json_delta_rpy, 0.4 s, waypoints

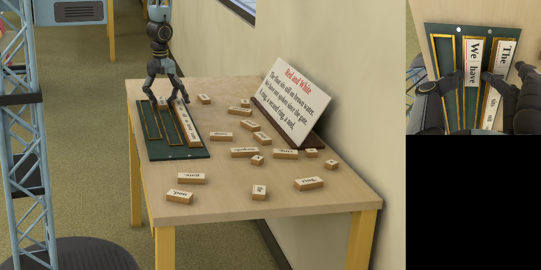R 463 301 45, 4 0 -100, 99 -17 4, 39, tips 0 -33 175, 30 98 174, 0 29 178, -30 98 174. Base. Camera -131 -1734 754, 33 87 -38, 94 -35 2

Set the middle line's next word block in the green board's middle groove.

{"arm": {"position": {"x": 43.4, "y": -7.4, "z": 27.6}, "rotation": {"roll": -0.3, "pitch": 0.2, "yaw": -13.1}, "thumb": {"thumb_x": 0.0, "thumb_y": 1.1, "thumb_z": 1.0}, "index": {"index_x": 0.0, "index_y": 23.9, "index_z": -14.9}, "middle": {"middle_x": 0.0, "middle_y": 0.5, "middle_z": 0.1}, "ring": {"ring_x": 0.0, "ring_y": 20.9, "ring_z": -11.9}}}
